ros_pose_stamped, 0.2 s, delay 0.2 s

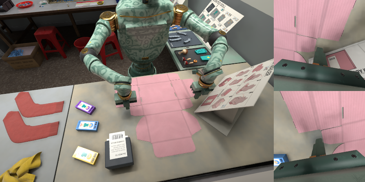R 616 -193 47, 0 1 -100, -1 100 1, 0. L 616 225 52, 1 0 -100, 1 100 0, 0. Base. Camera 989 -172 681, -60 6 -79, 15 99 -3
right_pose: {position: {x: 0.6159, y: -0.1928, z: 0.0468}, orientation: {x: -0.003, y: 1.000, z: 0.004, w: 0.000}}
right_gripper: {position: 0.0000}
left_pose: {position: {x: 0.6157, y: 0.2252, z: 0.0518}, orientation: {x: 0.005, y: 1.000, z: -0.002, w: 0.003}}
left_gripper: {position: 0.0000}
base: {forward: 0.0000, left: 0.0000, turn_left: 0.000}

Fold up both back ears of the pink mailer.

right_pose: {position: {x: 0.6151, y: -0.1943, z: 0.0195}, orientation: {x: -0.003, y: 1.000, z: 0.004, w: 0.001}}
left_pose: {position: {x: 0.6148, y: 0.2259, z: 0.0235}, orientation: {x: 0.001, y: 1.000, z: -0.003, w: 0.007}}
base: {forward: 0.0001, left: -0.0001, turn_left: 0.000}
